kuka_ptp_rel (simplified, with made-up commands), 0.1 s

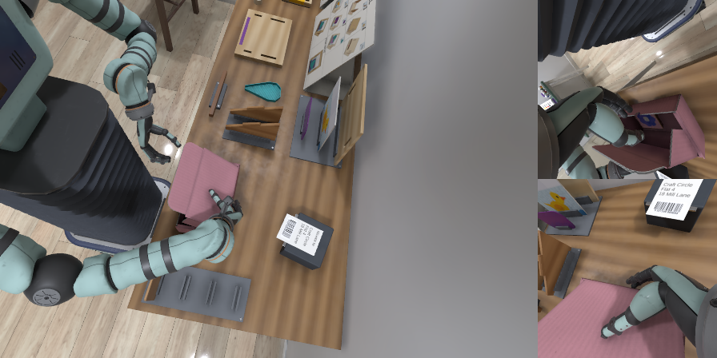R joints 46 24 -33 66 99 -85 81, 515 -41 91, -49 74 -46, 72 4 -69, 80, tips 13 -7 104, 18 85 106, 3 86 105. L joints 23 30 -48 135 54 -96 -54, 349 41 139, 85 -12 -52, 45 67 59, 35, tips 13 -15 104, 18 -63 105, 3 -63 105. Torso joints 313. Base. Camera 578 -282 840, 6 40 -91, 97 19 14

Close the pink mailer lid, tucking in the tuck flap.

R: PTP_REL {A1 -0.05, A2 0.01, A3 0.01, A4 0.00, A5 -0.02, A6 0.02, A7 -0.06}
R: GRIP(79.9)
L: PTP_REL {A1 4.19, A2 -4.03, A3 -2.87, A4 -1.44, A5 5.48, A6 -12.63, A7 5.86}
L: GRIP(35.8)
